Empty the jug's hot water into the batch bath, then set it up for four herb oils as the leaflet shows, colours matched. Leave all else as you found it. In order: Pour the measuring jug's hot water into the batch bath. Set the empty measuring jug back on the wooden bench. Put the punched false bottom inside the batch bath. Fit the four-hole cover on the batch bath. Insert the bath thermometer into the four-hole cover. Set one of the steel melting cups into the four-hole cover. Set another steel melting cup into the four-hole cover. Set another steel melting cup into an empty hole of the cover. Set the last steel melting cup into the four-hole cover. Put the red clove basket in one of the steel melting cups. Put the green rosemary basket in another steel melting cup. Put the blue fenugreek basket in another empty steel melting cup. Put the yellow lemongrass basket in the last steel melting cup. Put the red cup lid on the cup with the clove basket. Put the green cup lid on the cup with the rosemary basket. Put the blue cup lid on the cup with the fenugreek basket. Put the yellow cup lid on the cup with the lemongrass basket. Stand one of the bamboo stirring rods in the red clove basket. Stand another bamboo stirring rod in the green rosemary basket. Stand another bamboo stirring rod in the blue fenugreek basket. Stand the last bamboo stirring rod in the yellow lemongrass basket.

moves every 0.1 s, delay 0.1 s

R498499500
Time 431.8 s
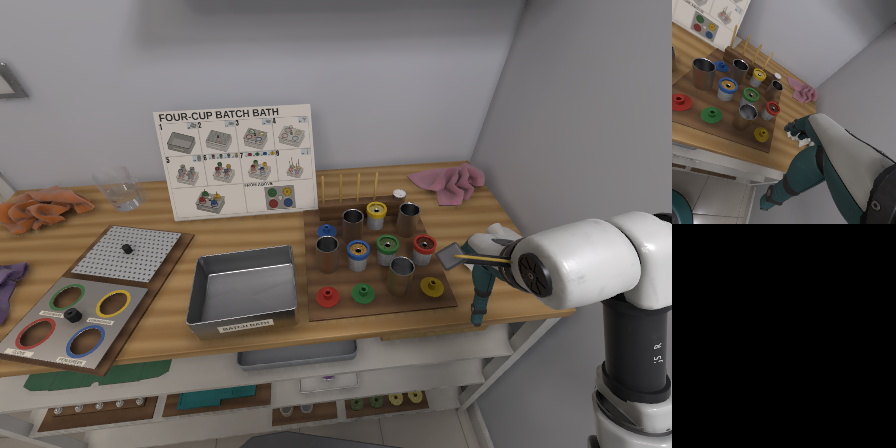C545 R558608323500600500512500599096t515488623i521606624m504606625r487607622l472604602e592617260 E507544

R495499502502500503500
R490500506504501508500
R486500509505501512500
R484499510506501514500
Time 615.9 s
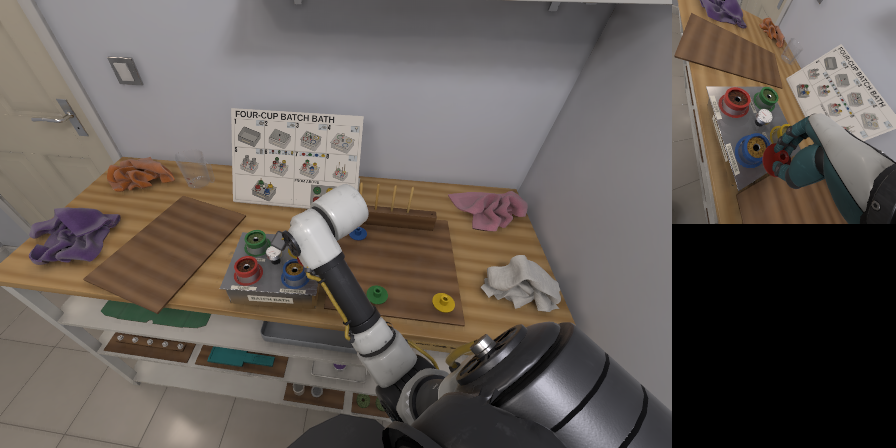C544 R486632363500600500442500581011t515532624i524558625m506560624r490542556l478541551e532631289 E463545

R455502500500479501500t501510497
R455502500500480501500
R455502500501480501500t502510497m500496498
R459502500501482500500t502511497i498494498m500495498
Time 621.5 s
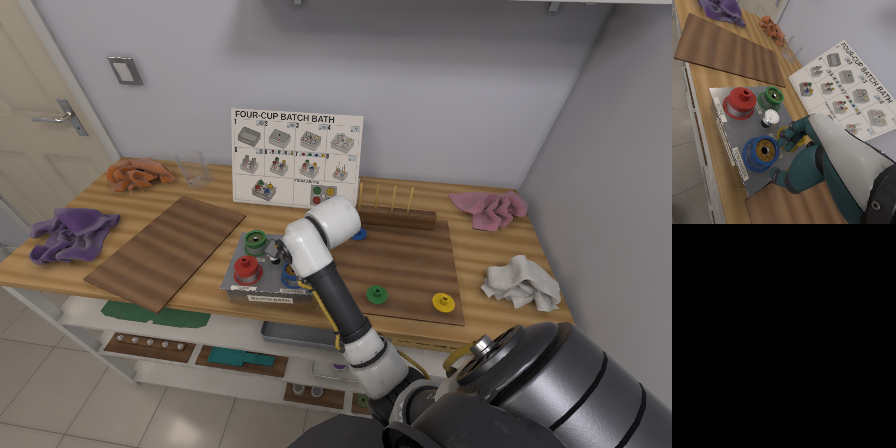C544 R487637361498600499450500587033t515523624i524571625m506571625r490541566l478539560e532633284 E463545

R536504497501520499500
R536505497500520499500
R537505496500520499500
R537505497500520499500
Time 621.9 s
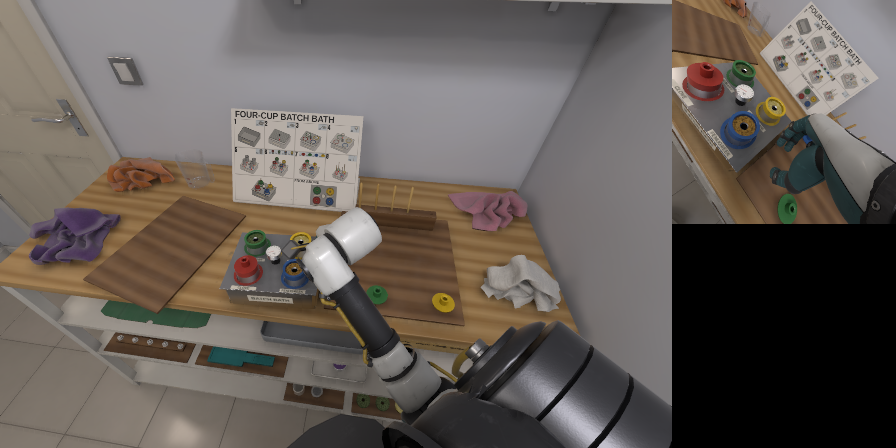C544 R502639360499600500476500597033t515523624i524571625m506571625r490541566l478539560e545633281 E463545

R537505497500520499500
R537506497500520499500
R538510497500521499500
R537515497500520499500
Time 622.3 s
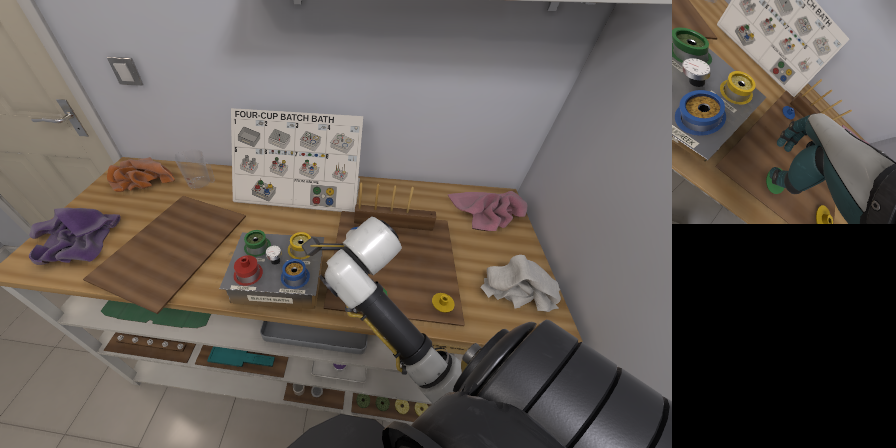C544 R516642359499600500503500600033t515523624i524571625m506571625r490541566l478539560e561630279 E463545

R530525497500516499500
R520532498500510500500
R510532498500506500500
R503524499
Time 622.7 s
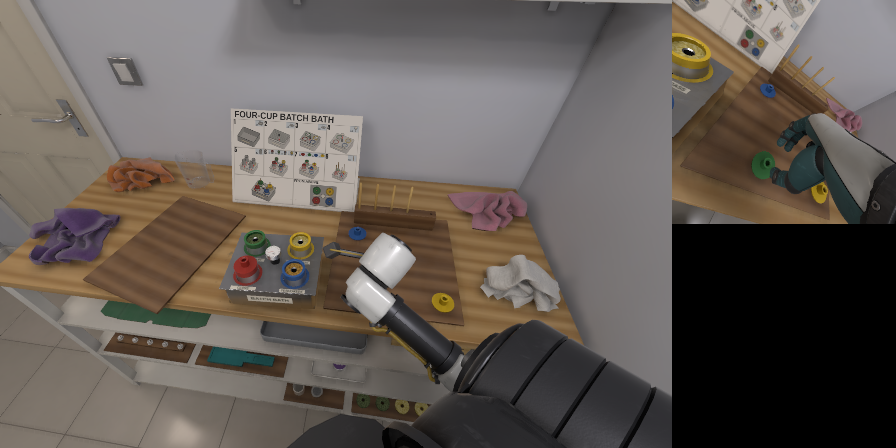C544 R529653359500600500525500597033t515523624i524571625m506571625r490541566l478539560e573626274 E463545

R499513500
hold
hold
hold
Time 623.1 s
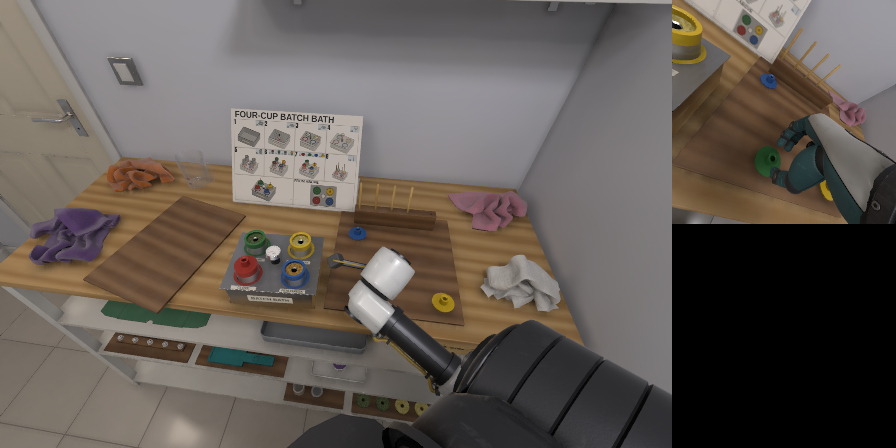C544 R530658359500600500527500596033t515523624i524571625m506571625r490541566l478539560e572627273 E463545

hold
hold
R498499499
hold
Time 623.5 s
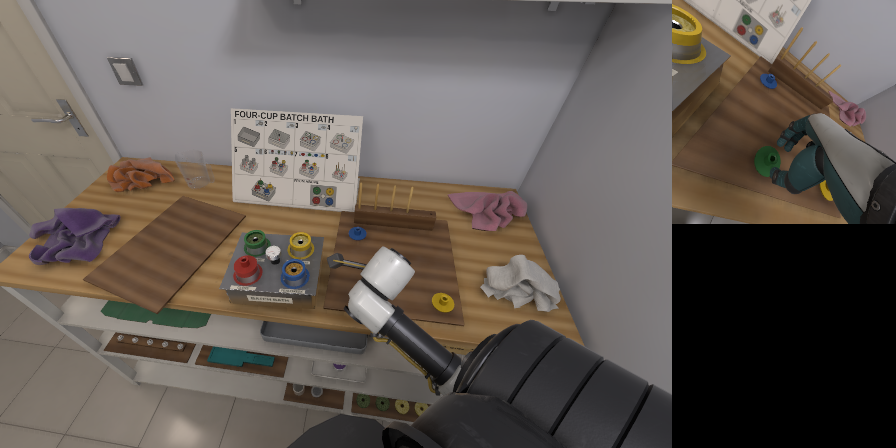C544 R530658359500600500527500596033t515523624i524571625m506571625r490541566l478539560e572627273 E463545

hold
R499499500
hold
hold
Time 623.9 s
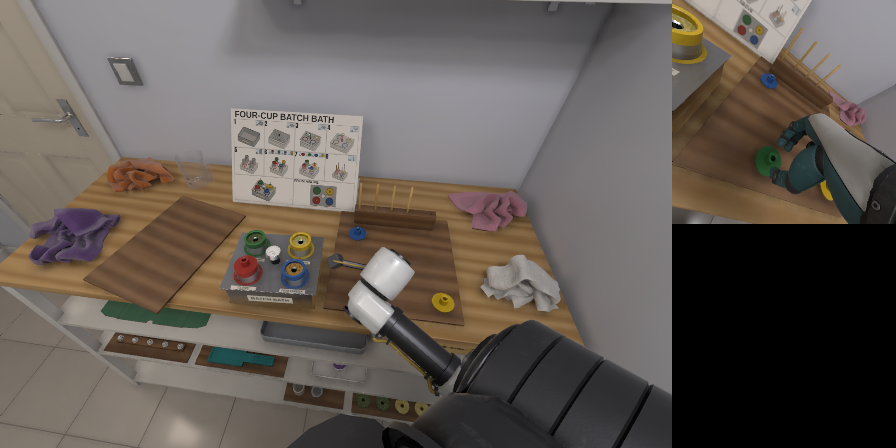C544 R530658358500600500526500596033t515523624i524571625m506571625r490541566l478539560e572627272 E463545

hold
R498499501
hold
hold
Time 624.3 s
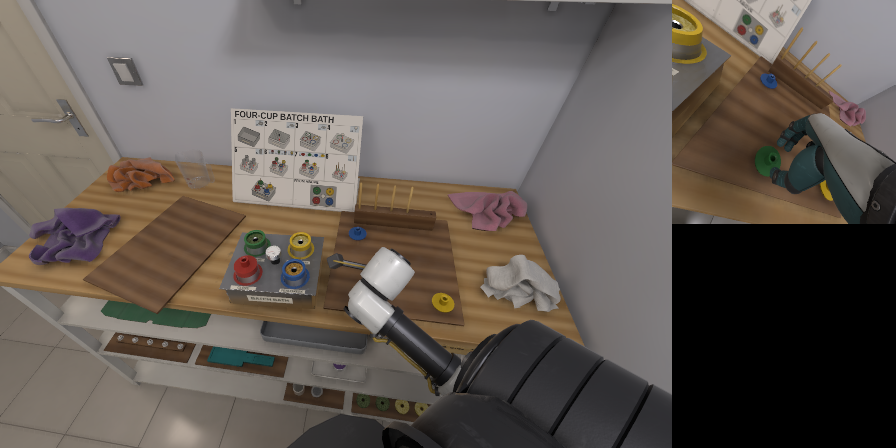C544 R530658359500600500526500596033t515523624i524571625m506571625r490541566l478539560e572627272 E463545

hold
R498506500
R498514500t500505500i500497500m500498500r500500499l500500499
R498518500t500503500m500497500r500499500l501500500
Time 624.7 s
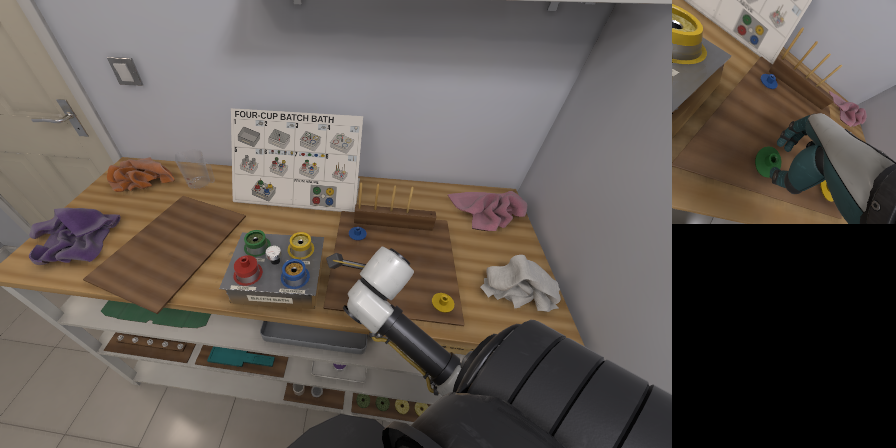C544 R530659359500600500526500596033t515523624i524571625m506571625r490541566l478539560e571628272 E463545

R498516500t500505500m500498500r500500499l500500499
R498510500t500499500m500501500r500499500l501500500
R499504500t500499500m500500501
Rl500500501
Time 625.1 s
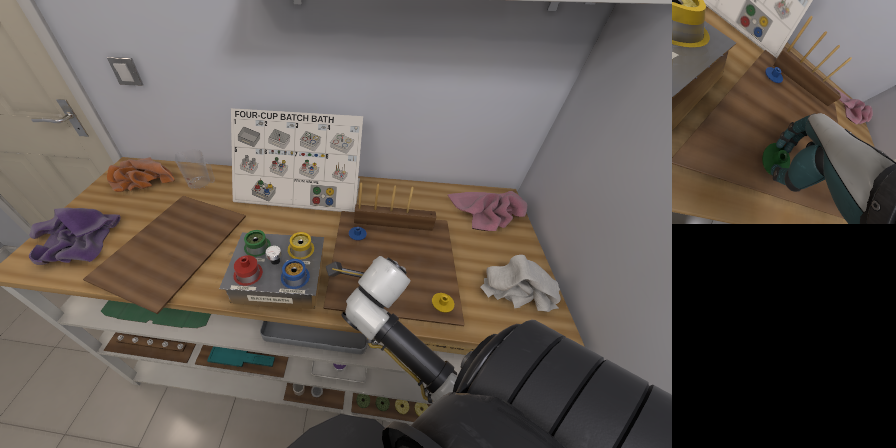C544 R529665359500600500526500596026t516527624i524568625m506569625r490540566l479539559e569629270 E463545

Rt500504500i500495500m500496500
Rm500494500r500501500
Ri500495500
Rt500504500i500495500m500495500
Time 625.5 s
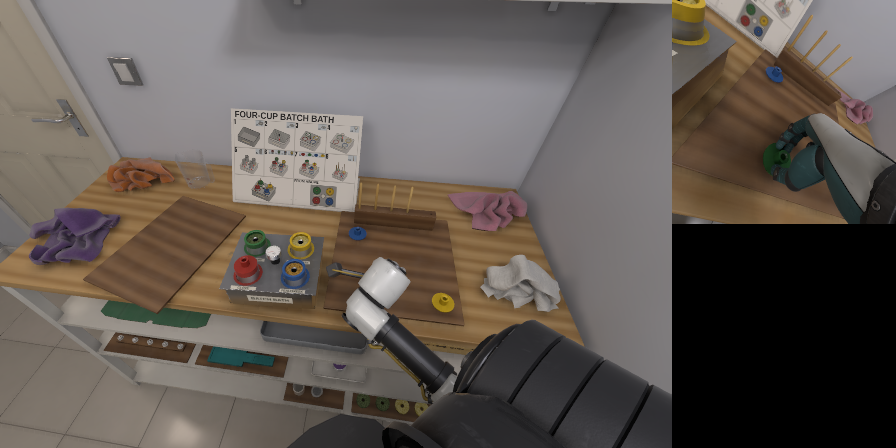C544 R529666359500600500526500596022t515528624i524564625m506566625r490540566l478539560e569629270 E463545

Rt499504500i500495500m500495500
Ri500495500m500494500
Rt500499500i500494500m500499500
Ri500494500
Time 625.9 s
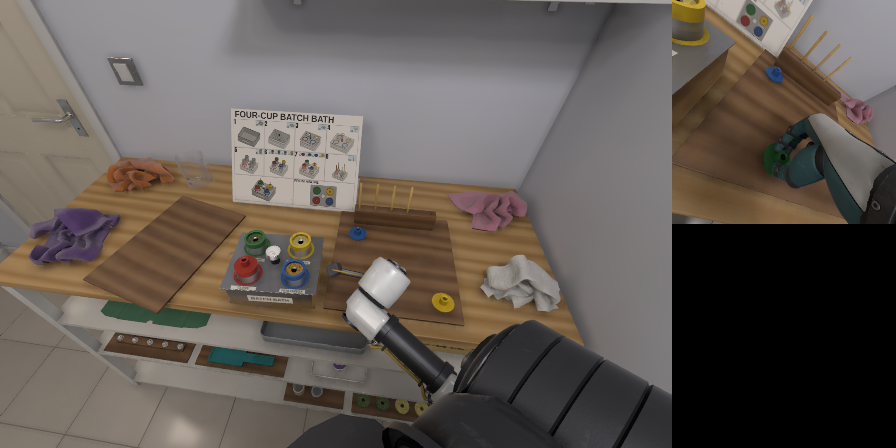C544 R529666359500600500526500596014t515531625i524559626m507561626r490540566l478539560e569629270 E463545

Rt500506499i499498499m500497499
Rt501512497i499498498m500494498r500500498l501501498
R499497500r500500497
R499483500t501511497i499497499l501500497
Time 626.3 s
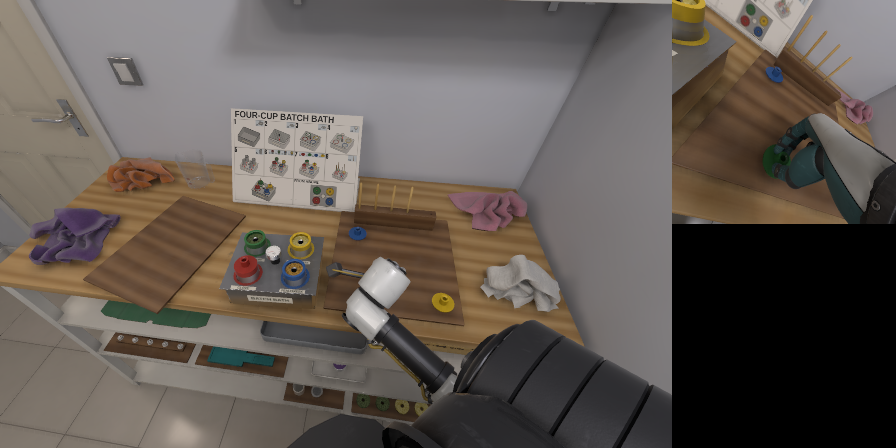C544 R529666359500600500526500596013t515531625i524557626m507560626r490541566l479539560e569629270 E463545

R498467500t501511497i499496499m499494498r500500497l501500497
R494452502500498500500m499494497r500500497
R488446503500496500500i499495498m499493497r500500497l500500498
R475448508500492500500t501512497r500500497l500500498
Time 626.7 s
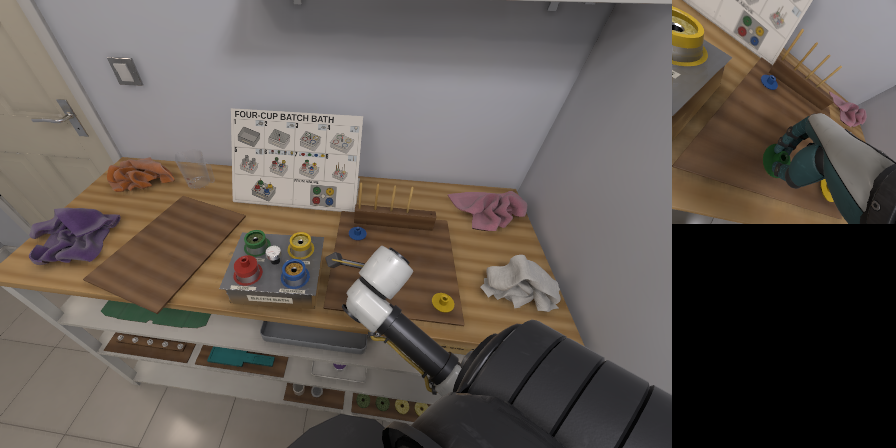C544 R529655359500600500526500597012t515532624i524557625m506560626r490540562l479539556e571627274 E463545

R462458512500488499500l500500498
R450472516499484499500t500513496r500501497l500501498
R444484518499482499500l500501498
R442491519500481500500
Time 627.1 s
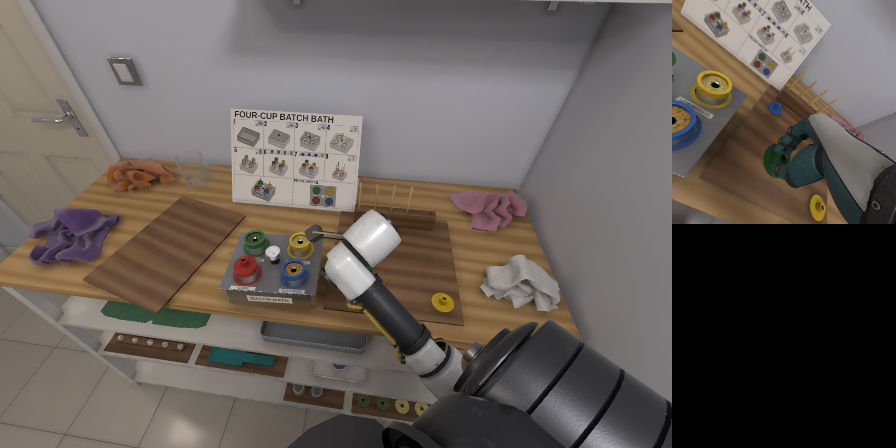C544 R516639363500600500512500599011t515532624i523557625m506559626r491540559l479540554e555631284 E463545

R442493520501480500500r499501498l500501498
R443493519501480501500
R443493519500480501500t500514496i499494498m500492496r499501499
R444493518500480500500r500502499
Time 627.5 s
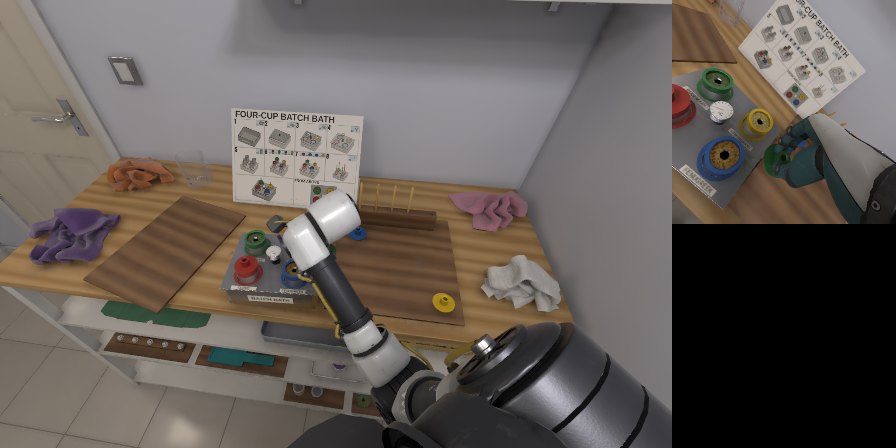C544 R494636371500600500485500599011t515532624i523557625m506560626r490542556l478541551e530631289 E463545

R443493519501480500500l500501500
R443493518501481500500
R444493518500481501500
R448494516500483501500
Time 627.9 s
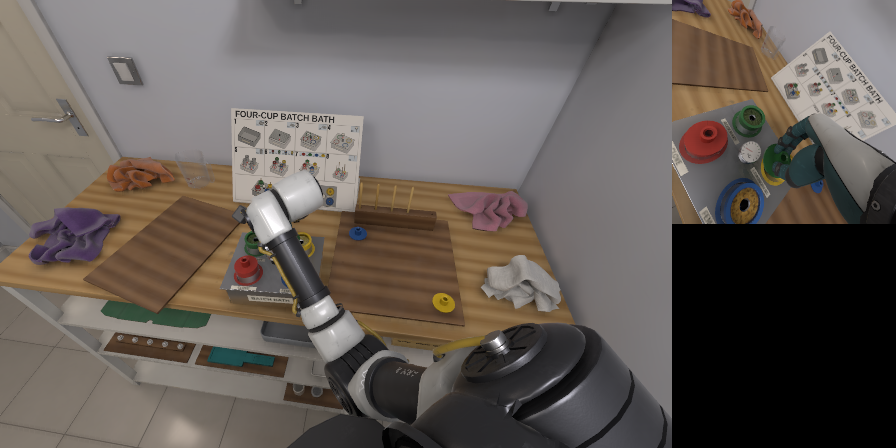C544 R469634380501600500456500590011t515532624i524557625m507559625r490543556l478542551e509622298 E463545

R456496514501485501500
R469502509501490500500
R483508505501494500500
R493508501
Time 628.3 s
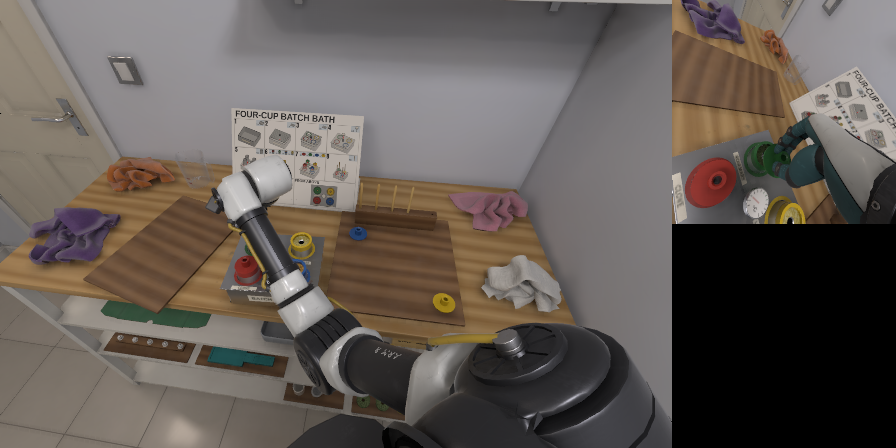C544 R455633385501600500441500581011t515532624i524557625m507559625r490543556l478542551e502617302 E463545

R499503499500499501500
R500499498
hold
hold
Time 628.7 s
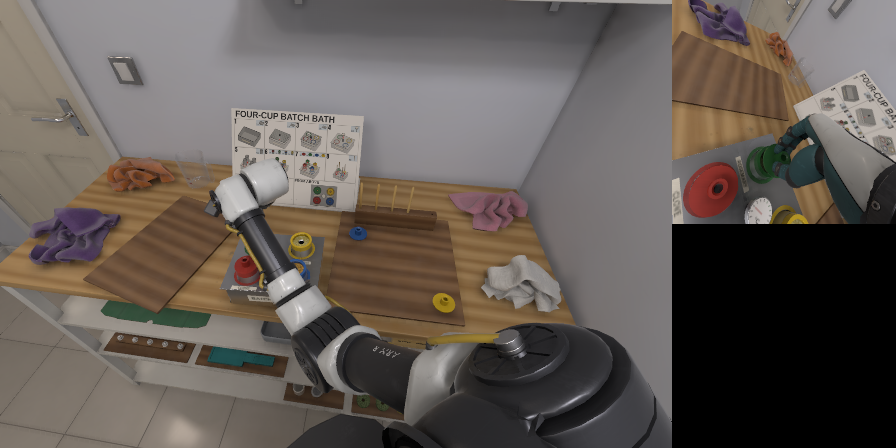C544 R453636385500600500439500579011t515532624i524557625m507559625r490543556l478542551e502617302 E463545

hold
hold
hold
hold
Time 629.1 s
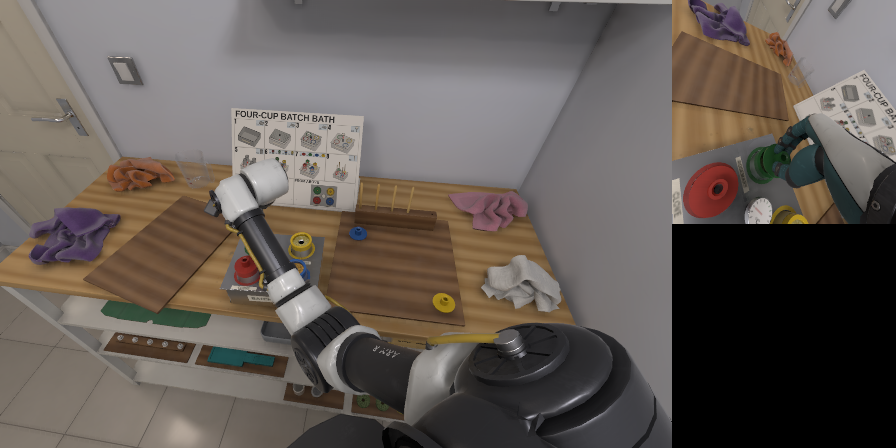C544 R453636385500600500439500580011t515532624i524557625m507559625r490543556l478542551e502616302 E463545

R501498498
hold
R501498498
hold
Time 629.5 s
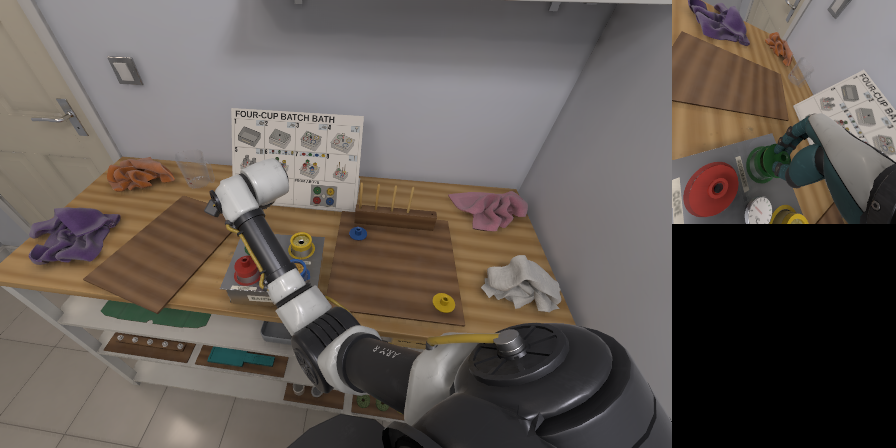C544 R453636385500600500439500580011t515532624i524557625m507559625r490543556l478542551e502617302 E463545

hold
hold
R498501498501500499500
R497505498501500498500
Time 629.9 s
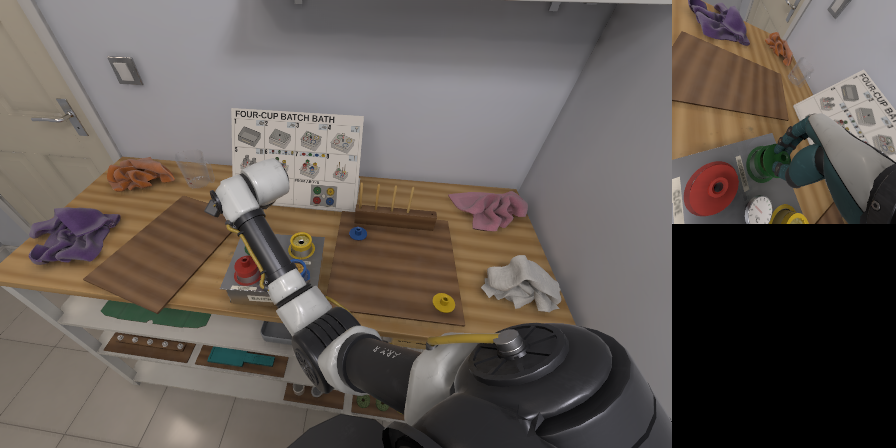C544 R453636385500600500439500580011t515532624i524557625m507559625r490543556l478542551e502617302 E463545

R497508498501500498500
R498508499
R499507498
R500506498
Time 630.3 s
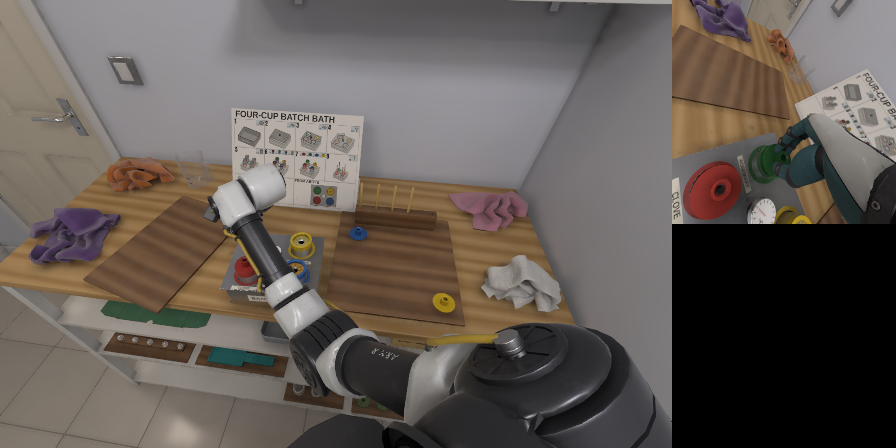C544 R452639385502600501439501580011t515532624i524557625m507559625r490543556l478542551e501617301 E463545

hold
R499500499
Rt501515495i499496498m499491496
hold
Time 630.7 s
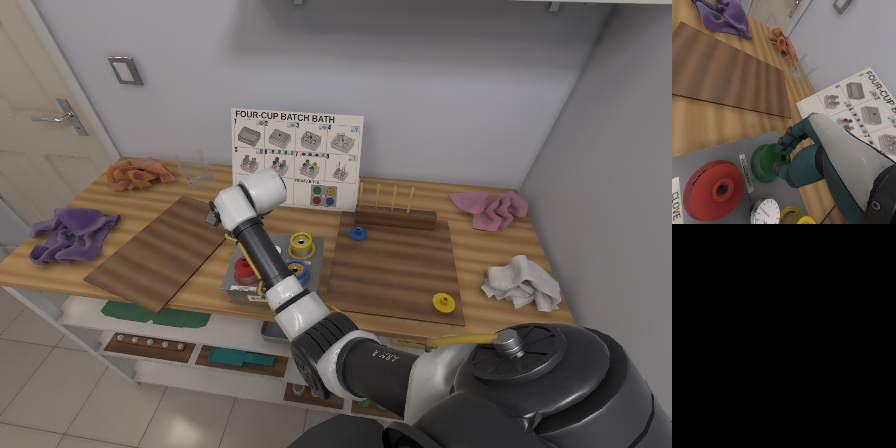C544 R452641385502600501439501580011t515532624i524557625m507559625r490543556l478542551e502618300 E463545

hold
Rt500507498i500497499m500496498
Rt500499500i500499500m501500500
Rt500497500i500502500m500502500
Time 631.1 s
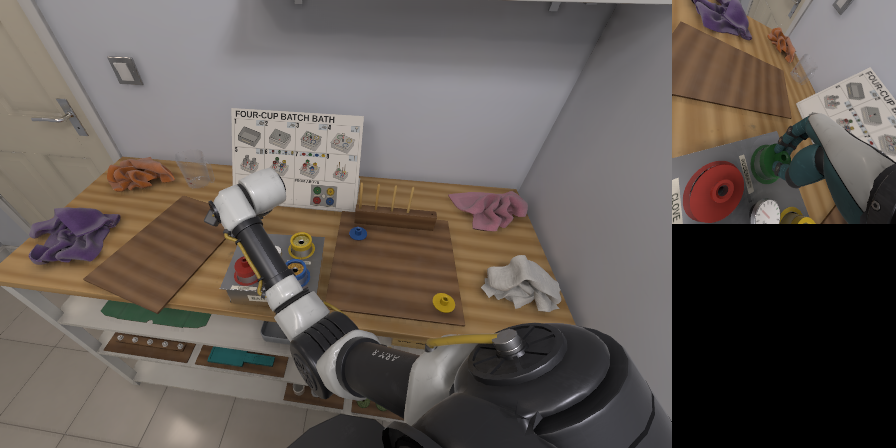C544 R452641385502600501439501580011t515532624i524557625m506560625r490543556l478542551e502617300 E463545

Rt500496500i500504500m500504500
Rt500491500i500511500m500511500r500499502l500499501
Rt500490500i500511501r500496504l501498505
Rt500491500m500506500r500499505l500498503
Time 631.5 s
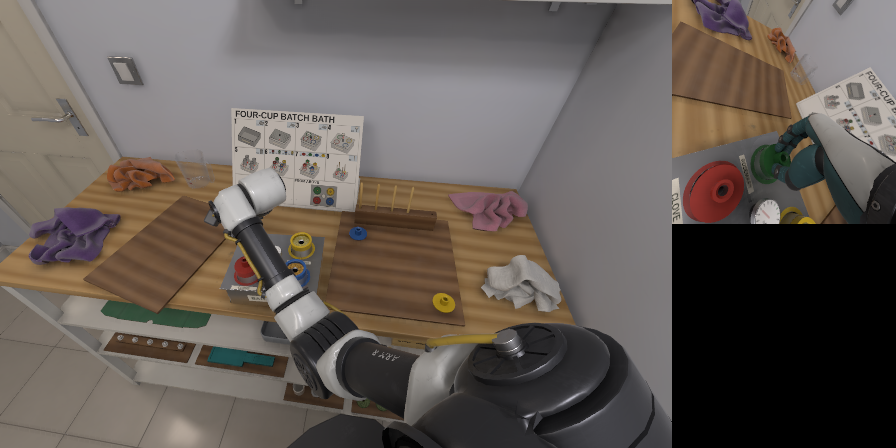C544 R452641385502600501439501580020t515528624i524562625m506565625r490543556l478542551e502617300 E463545

Ri500504500r500499503l501498505
Rt500501500i500503500r500500506l501499504
Rt500503500l501499504
R501490499t500504500l500500502
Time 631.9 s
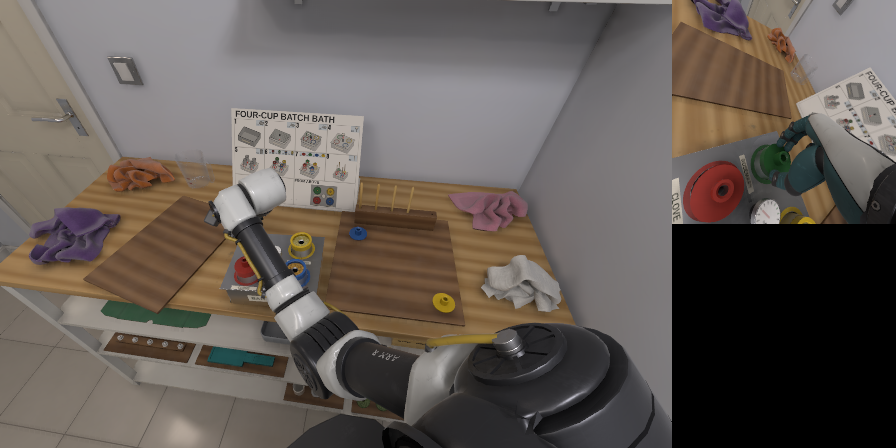C544 R452641385502600501439501580036t515519624i524570625m506571626r490541561l479539557e502617300 E463545

R503476499r500500502l500500502
R514471504l500500501
R532482511500499500500
R548497518500498500500
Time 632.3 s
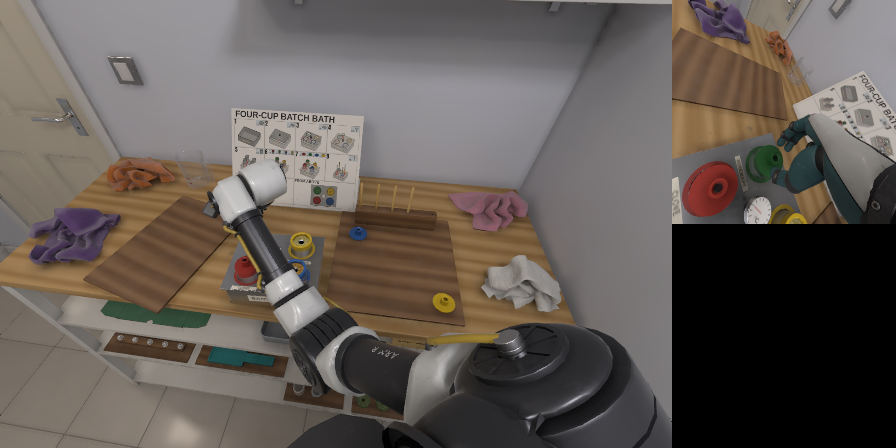C544 R454634386502600501439500580033t515523624i524571625m506571625r490540566l479539560e502616302 E463545

R556505520500497500500
R556508520500496501500
R554508519500497501500
R554508519500497501500t500499500
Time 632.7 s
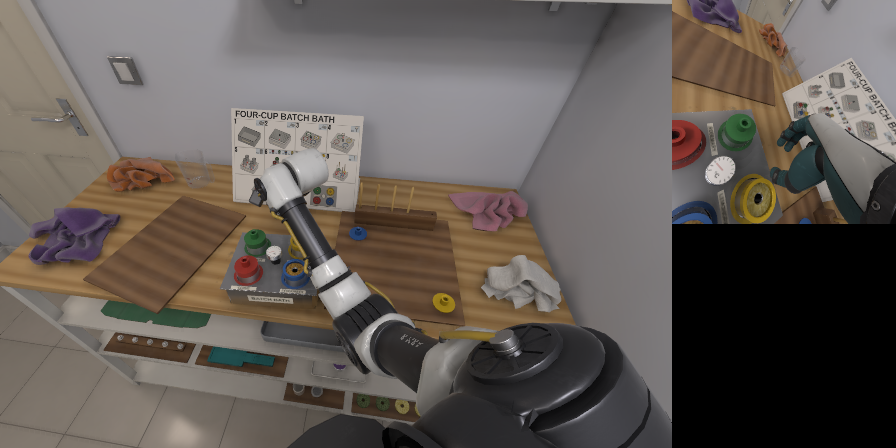C544 R474635394502600501437500577032t515523624i524571625m506571625r490541566l478539560e520619309 E463545

R554508519500497500500
R555508520500497500500
R554508520500497501500
R554511519500497501500m500501500
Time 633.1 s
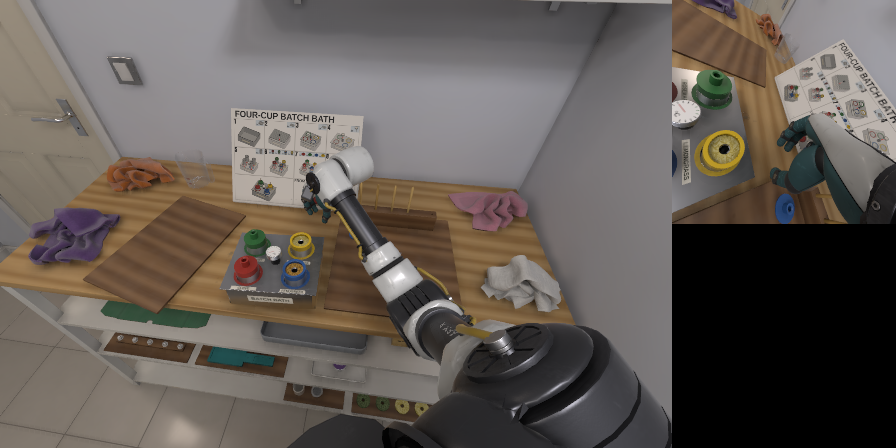C544 R495639402501600501433500575033t515523624i524571625m506571625r490541566l478539560e542616315 E463545

R553515519500497500500
R545522516500498500500
R533530511500499500500
R519533506500499500500
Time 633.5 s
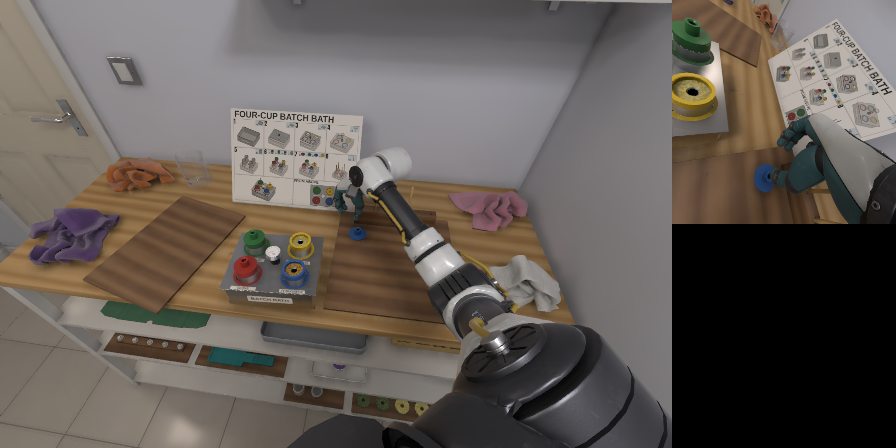C544 R515646410500600500430500572034t515522624i524571625m506571626r490541566l478539560e557610318 E463545

R508528502
R502517500
R500507499
R500501498
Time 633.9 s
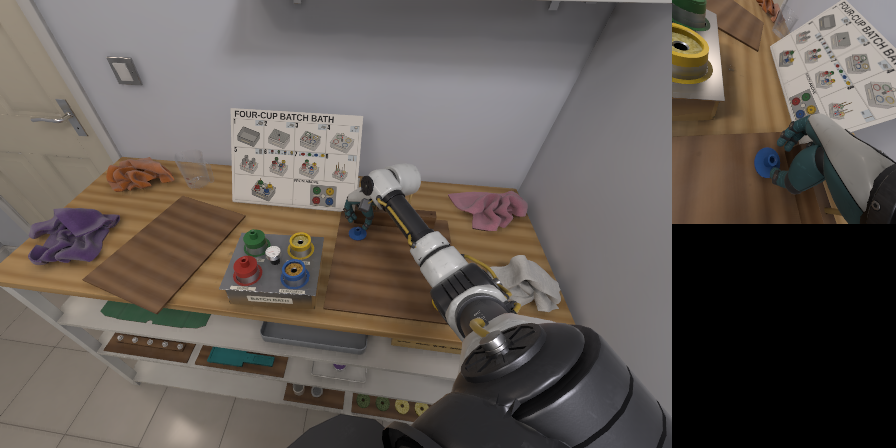C544 R520657411500600500430500571034t515522624i524571625m506572626r490541566l479539560e557610318 E463545

hold
hold
hold
hold
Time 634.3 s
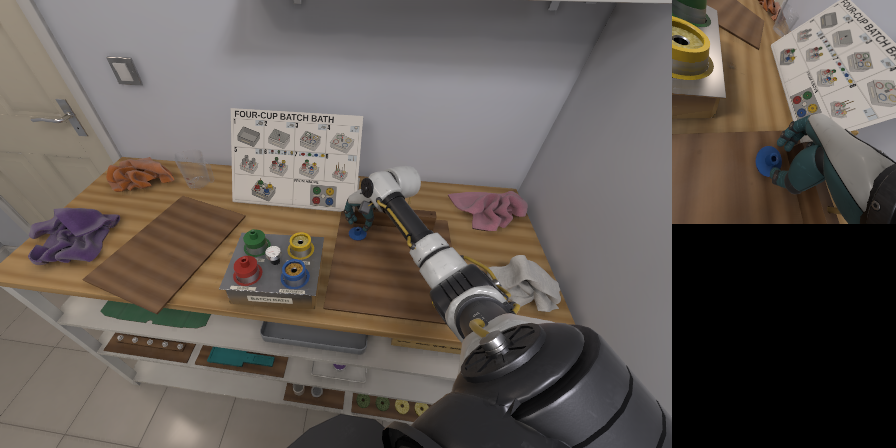C544 R521658411500600500430500571034t515522624i524571625m506572626r490541566l478539560e557610318 E463545

hold
hold
R499505499t500501500m500499500
R499513499t500505499i500498499m500497499r500500499l500500499
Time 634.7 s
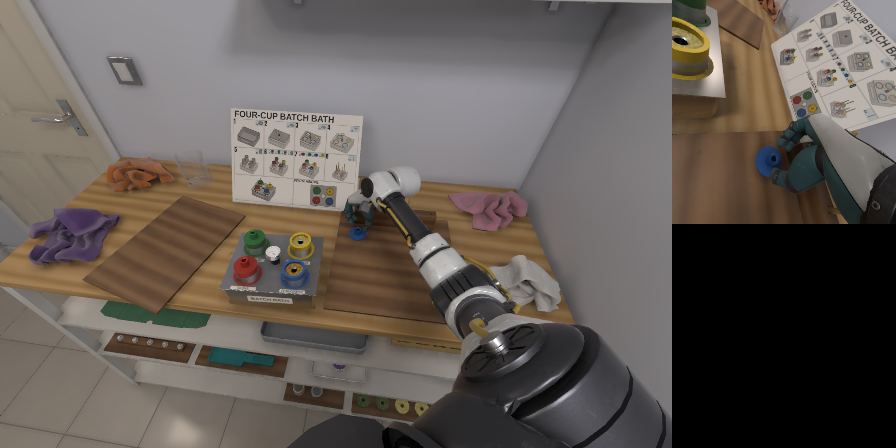C544 R521658411500600500430500571034t515522624i524571625m506572626r490541566l478539560e557610318 E463545

R499517499t500503500i500497500m500496500r500499500l501500500
R500515499t500504499m500498499r500500499
R500509499t500500501m500499500r500500501
Rt500504500i500499500m500498500r500501500
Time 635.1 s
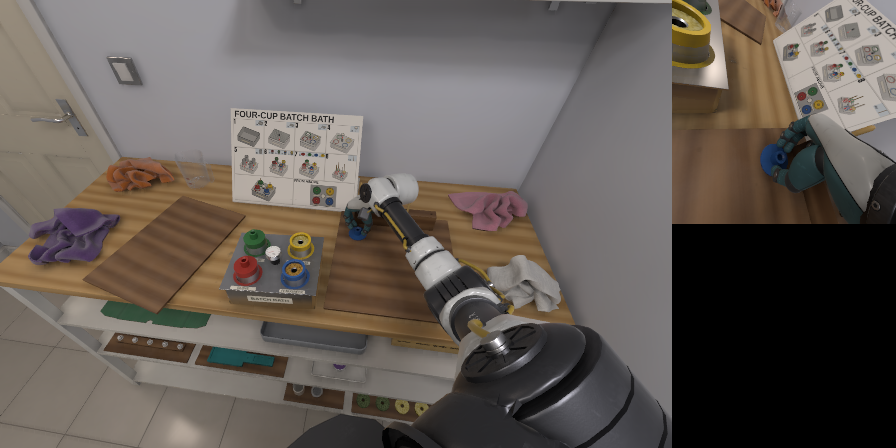C544 R520664412500600500430500571028t515526624i524569625m506568625r490540566l479539559e555611317 E463545

Rt500498501m500501501r500500501
Rt500504499i500497500m500498500r500500499l500500499
Rt500504500i500496500m500495500r500499500l499500500
Ri500495500
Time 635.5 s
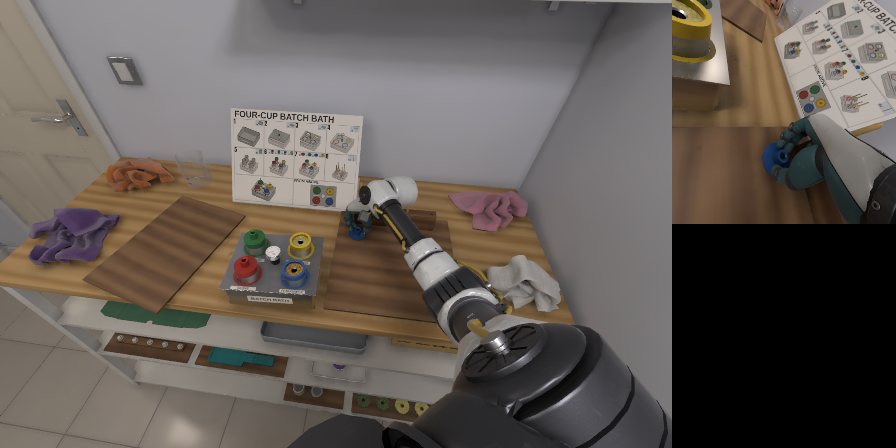C544 R520665412500600500430500571024t515528624i524566625m506567625r490540566l479539559e554612317 E463545

Ri500495500m500495500r500500501l500500501
Rt500503500i500495500m500495500
Rt500504500i500495500m500495500
Rt500499500i500497500m500499500
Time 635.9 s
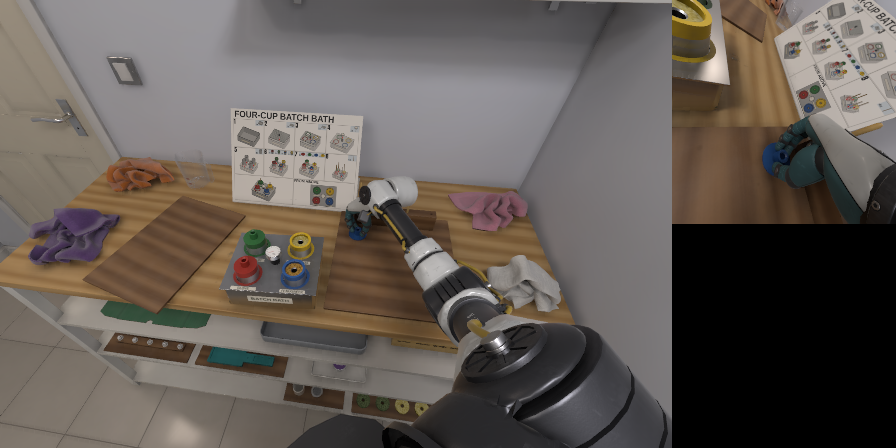C544 R520665412500600500430500571016t515531624i524562625m506562625r490540566l479539560e554612317 E463545

Rt500505498i499498499m500498499r500500499l500500499
Rt501511496i499496498m500496497r500500497l501500497
Rt502516495i499495498m499494497
R499496498i499494498r500500497
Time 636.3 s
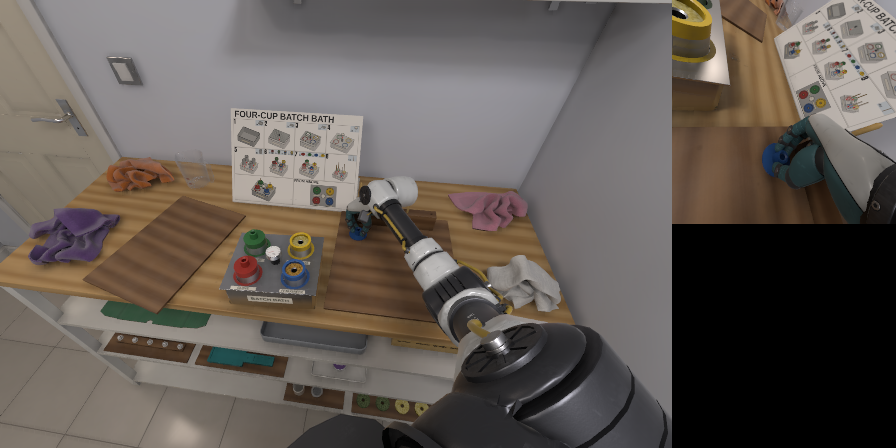C544 R520665412500600500430500571013t515532624i524560625m507560625r490540565l479539558e554612317 E463545

R499484498t501513496r500500497l501500497
R498469496i499493498
R494456491500498500500r500500497
R487451483500496500500r500500497l500500498
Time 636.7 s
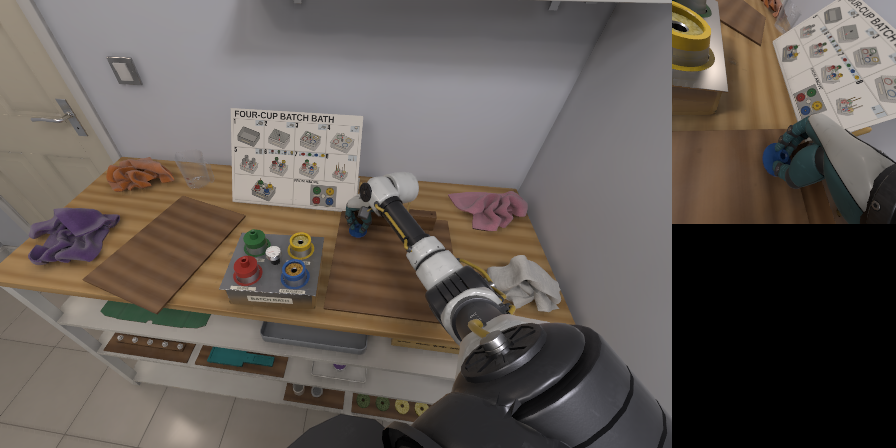C544 R520660411500600500430500571012t515533624i524560625m506560625r491540562l480539555e556611317 E463545

R479455473500494500500
R473464465499493500500r499501497l500500498
R468474459499491500500
R466480458499491500500
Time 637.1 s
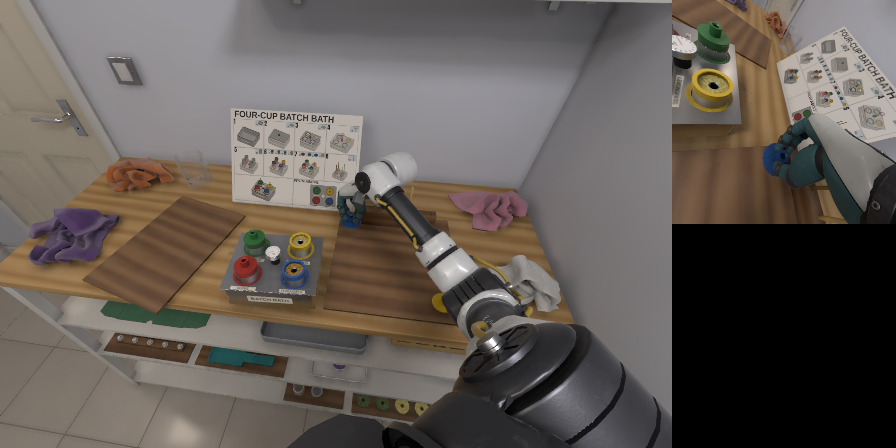C544 R513644402500600501425500566012t515533624i524560625m506560625r491540559l479539553e562611315 E463545

R465483456500490501500r500501499l500501499
R465483457500490501500
R465483457500490500500
R464483456499490500500r500501499l500501499
